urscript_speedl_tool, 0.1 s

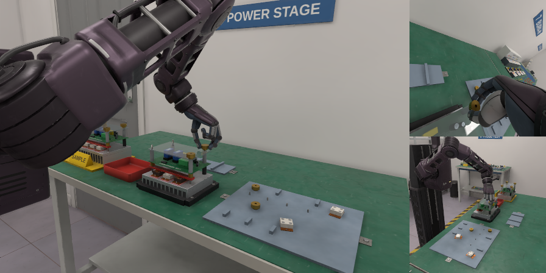R 6 199 705, 0 100 0, 100 0 1, 17, tips 12 24 104, 20 54 105, 6 53 105, -8 34 55, -18 33 50. Base. Camera 324, 1 24 97, 100 -2 0

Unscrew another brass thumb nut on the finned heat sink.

speedl(in_tool([0.004, -0.008, 0.001, -0.01, -0.06, -2.09]), a=5)
rq_move(255)
set_thumb([-0.009, -0.023, 0.007])
set_index([0.007, 0.010, 0.007])
set_middle([0.000, 0.000, 0.000])
set_ring([0.000, 0.000, -0.014])
set_little([0.000, 0.000, 0.000])
set_base([0.000, 0.000, 0.00])
